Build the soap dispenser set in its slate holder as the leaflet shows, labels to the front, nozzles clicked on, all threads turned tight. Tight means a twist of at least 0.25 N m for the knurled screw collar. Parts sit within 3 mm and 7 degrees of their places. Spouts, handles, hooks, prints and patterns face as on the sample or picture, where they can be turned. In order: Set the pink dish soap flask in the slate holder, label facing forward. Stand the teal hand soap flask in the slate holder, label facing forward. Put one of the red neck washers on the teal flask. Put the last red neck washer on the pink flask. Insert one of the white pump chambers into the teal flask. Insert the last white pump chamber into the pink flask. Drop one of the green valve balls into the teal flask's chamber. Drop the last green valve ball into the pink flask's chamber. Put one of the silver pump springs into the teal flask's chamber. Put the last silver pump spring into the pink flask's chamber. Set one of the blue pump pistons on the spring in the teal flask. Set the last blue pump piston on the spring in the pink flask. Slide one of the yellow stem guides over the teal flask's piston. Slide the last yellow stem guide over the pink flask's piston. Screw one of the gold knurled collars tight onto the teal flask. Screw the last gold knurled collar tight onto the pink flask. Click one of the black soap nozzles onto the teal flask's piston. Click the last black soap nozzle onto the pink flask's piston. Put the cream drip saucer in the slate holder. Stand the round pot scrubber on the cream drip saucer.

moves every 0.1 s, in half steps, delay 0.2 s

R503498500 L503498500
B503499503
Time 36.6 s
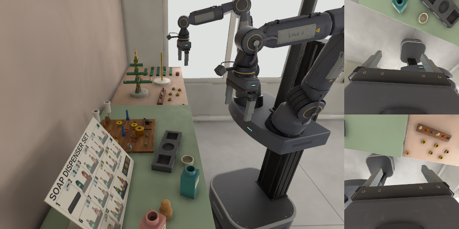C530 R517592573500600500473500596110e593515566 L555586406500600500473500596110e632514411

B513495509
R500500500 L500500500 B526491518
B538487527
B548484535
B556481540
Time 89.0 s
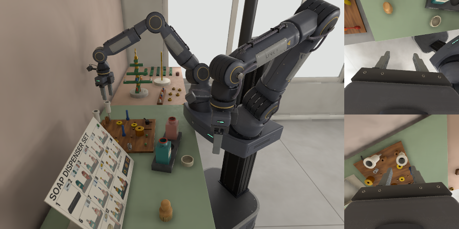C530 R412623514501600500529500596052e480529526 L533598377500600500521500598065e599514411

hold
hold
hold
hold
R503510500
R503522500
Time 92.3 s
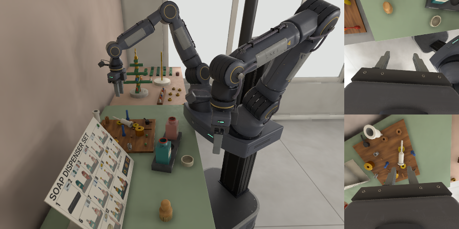C530 R432614503500600500528500596030e496518529 L533598377500600500521500598065e599514411

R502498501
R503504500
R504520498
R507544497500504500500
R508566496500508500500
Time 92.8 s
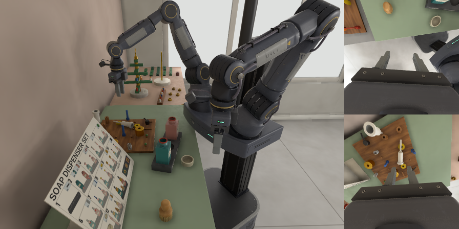C530 R433614503500600500528500596030e496518529 L533598377500600500521500598065e599514411

R509582494500510500510
R510594493500510500500
R509592494499510502500
R507588493499510502500
R505570496500508500500
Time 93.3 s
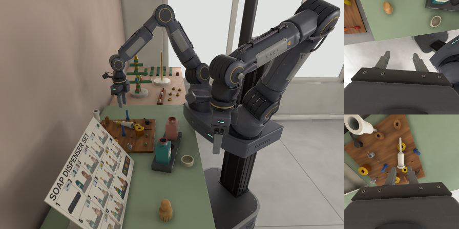C530 R434632501500600500534499594030e489523524 L533598377500600500521500598065e599514411

R504550498500504500500
R503528500
R503512500
hold
R502498501
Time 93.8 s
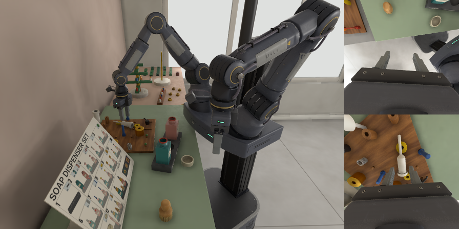C530 R435649500500600500539500592040e481529519 L533598377500600500521500598065e599514411

hold
R500506503
R500522503
R502536501
R502542501
R502538501
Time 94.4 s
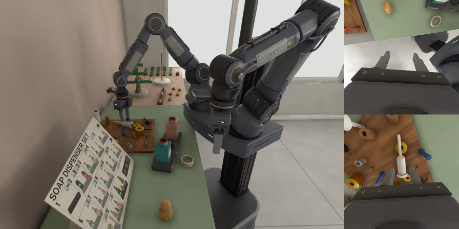C530 R435651500500600500539500592040e479530518 L533598377500600500521500598065e599514411

R502532501
R503520500
hold
R502500501
R502498501500500500478
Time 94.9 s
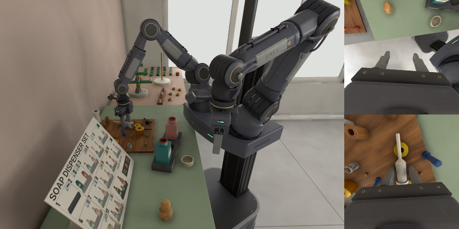C530 R435660500500600500539500592040e475535516 L533598377500600500521500598065e599514411

hold
hold
hold
hold
hold
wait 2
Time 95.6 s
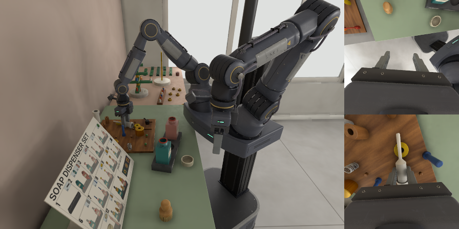C530 R435660500500600500539500592025e474536516 L533598377500600500521500598065e599514411

R502482501
R504464498
R512444489498504496500
R524434480495508489500
R532426469493512485500
R539430462492514484500
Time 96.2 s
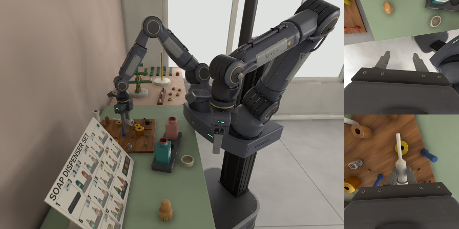C530 R436654499501600500540500592025e478532517 L533598377500600500521500598065e599514411

R544436458492514484500
R546438456492514484500
R547440455490514483500
R548440453490514483500
R549442451490514483500
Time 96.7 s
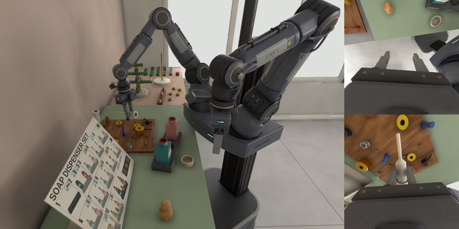C530 R446637489514599492550500587025e487524521 L533598377500600500521500598065e599514411

R549444451489514485500
R549446451489514485500
R550446450489516485500
R550446447489516485500
R550448447488514486500 L502496501
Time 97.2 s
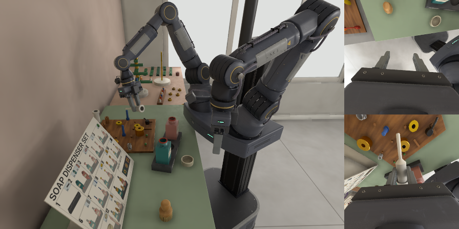C530 R457624478524595481560500580025e495519524 L533598377500600500521500598065e599514411

R550448447486514485500 L499478504502498501500
R551450448486514485500 L496456512506496502485
R552452446486514488500 L484434530520486502500
R551454445486514488500 L469422551537476507500
R552454441485514487500 L452422571547470509500
